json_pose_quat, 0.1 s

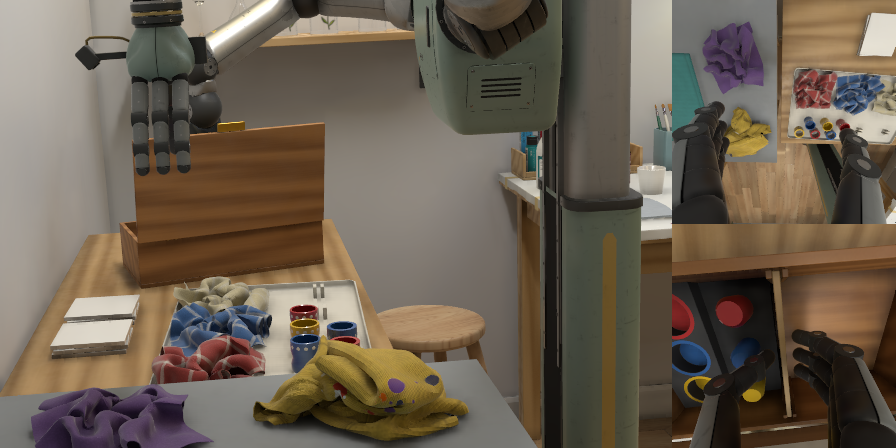R 500 -357 73, -5 -2 -100, -95 -31 6, 20, tips 0 -20 145, 23 18 147, 0 18 147, -23 18 146. L 495 381 331, -1 0 -100, 0 -100 0, 126, tips 0 76 145, 23 -74 147, 0 -74 147, -23 -74 147. Base. Camera 350 1644 511, -4 -98 -22, -100 5 -5
{"right": {"position": [0.500, -0.357, 0.073], "rotation": [0.026, 0.808, -0.589, -0.015], "gripper": 0.020, "thumb": [0.000, -0.020, 0.145], "index": [0.023, 0.018, 0.147], "middle": [0.000, 0.018, 0.147], "ring": [-0.023, 0.018, 0.146]}, "left": {"position": [0.495, 0.381, 0.331], "rotation": [0.001, -1.000, 0.000, 0.006], "gripper": 0.126, "thumb": [0.000, 0.076, 0.145], "index": [0.023, -0.074, 0.147], "middle": [0.000, -0.074, 0.147], "ring": [-0.023, -0.074, 0.147]}, "base": [0.000, 0.000, 0.000]}

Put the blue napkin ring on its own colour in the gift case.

{"right": {"position": [0.501, -0.358, 0.077], "gripper": 0.022, "thumb": [0.000, -0.022, 0.145], "index": [0.023, 0.020, 0.147], "middle": [0.000, 0.020, 0.147], "ring": [-0.023, 0.020, 0.146]}, "left": {"rotation": [0.000, -1.000, 0.000, 0.006]}}
